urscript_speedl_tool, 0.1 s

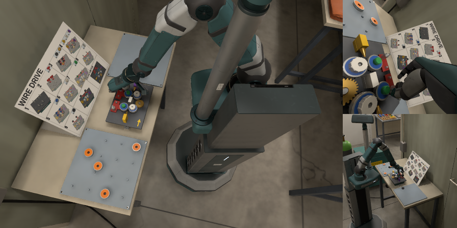R -196 871 491, -7 96 28, -97 0 -25, 21, tips 16 22 124, 15 71 125, 7 44 74. Base. Camera 1827, 4 92 39, 100 -5 0

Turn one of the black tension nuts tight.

speedl(in_tool([-0.073, 0.008, 0.018, 0.05, -0.02, 0.12]), a=5)
rq_move(208)
set_thumb([-0.010, -0.008, 0.001])
set_index([0.000, 0.000, 0.000])
set_middle([0.000, 0.000, 0.000])
set_base([0.000, 0.000, 0.01])
